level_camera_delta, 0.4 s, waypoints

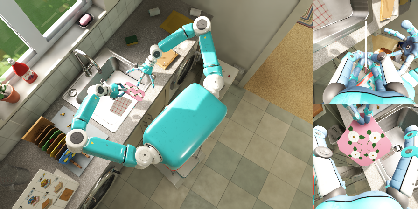R -138 1193 613, -50 69 -53, 13 66 74, 126, tips 0 -92 110, 93 0 110, 0 91 111, -92 0 110. L -235 1185 549, 54 75 38, -6 -42 91, 3, tips 0 8 122, 8 0 123, 0 -8 123, -8 0 122. Base. Camera 1438, -2 93 35, 100 3 0

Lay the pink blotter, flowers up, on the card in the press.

R500500500500500500500t500500500i500500500m500502498r499500499 L509499512503493496497t500485490i478500485m500523483r522500485 B500500500
